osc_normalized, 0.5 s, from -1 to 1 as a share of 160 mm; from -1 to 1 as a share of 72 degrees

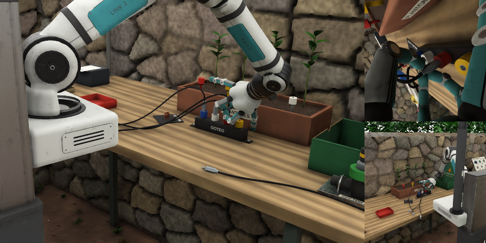R 645 -7 83, 12 78 -61, -92 -13 -36, 12, tips 0 -14 130, 103 -34 137, 3 14 130, -10 8 130, -104 -34 137. Base. Camera -331 -832 476, 65 69 -33, 73 -68 4

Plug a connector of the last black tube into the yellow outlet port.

[-0.038, -0.234, 0.236, 0.000, 0.000, 0.000, 0.65, 0.000, -0.006, 0.002, 0.031, -0.008, -0.027, 0.016, -0.002, 0.003, 0.003, 0.008, 0.003, -0.028, -0.009, -0.028, 0.000, 0.000, 0.000]
